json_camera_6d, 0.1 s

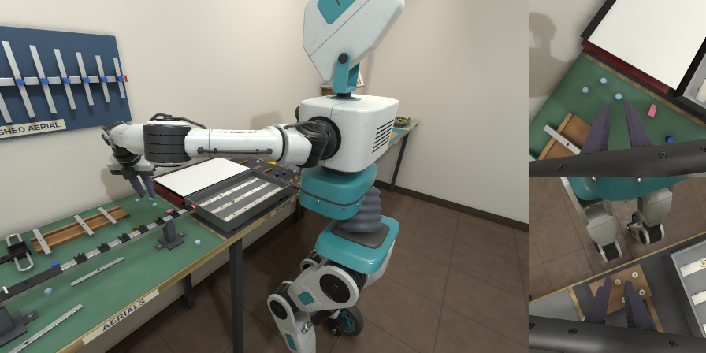R 178 -19 1108, 4 97 24, -94 12 -33, 24. L -414 60 867, -4 68 73, 100 3 2, 26. Base. Camera 1306, 3 -91 -42
{"right": {"position": [0.178, -0.019, 1.108], "rotation": [0.346, 0.206, -0.915, -0.937, 0.121, -0.327], "gripper": 0.024}, "left": {"position": [-0.414, 0.060, 0.867], "rotation": [0.005, -0.733, 0.680, 0.999, 0.028, 0.023], "gripper": 0.026}, "base": [0.000, 0.000, 0.000]}

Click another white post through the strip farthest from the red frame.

{"right": {"position": [0.178, -0.010, 1.109], "rotation": [0.344, 0.207, -0.916, -0.938, 0.122, -0.325], "gripper": 0.024}, "left": {"position": [-0.414, 0.060, 0.867], "rotation": [0.005, -0.733, 0.680, 0.999, 0.028, 0.023], "gripper": 0.026}, "base": [0.000, 0.000, 0.000]}
